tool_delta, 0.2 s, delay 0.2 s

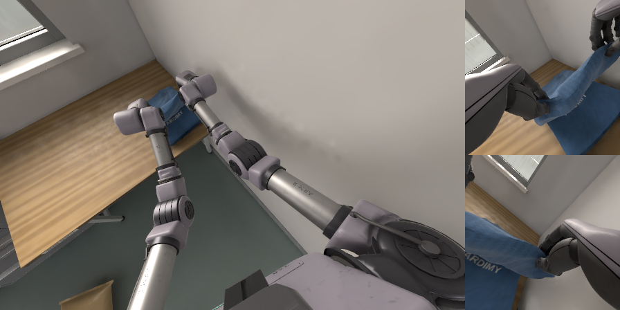R -225 577 549, -23 93 29, -65 -37 66, 3, tips 14 40 124, 21 58 126, 5 57 125, -11 51 122, -29 51 110. L -350 579 416, 3 97 25, 50 20 -84, 4, tips 14 -38 125, 21 -56 127, 5 -58 125, -12 -57 120, -29 -50 109. Base. Camera 819, 0 93 36, 100 0 0

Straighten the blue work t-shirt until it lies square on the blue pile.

R499514465500500500497t506538479i498476490m500488495r501495498l500500500 L506492464500500500496t506460478i498528487m500509496r500501499l500500500 B500500500
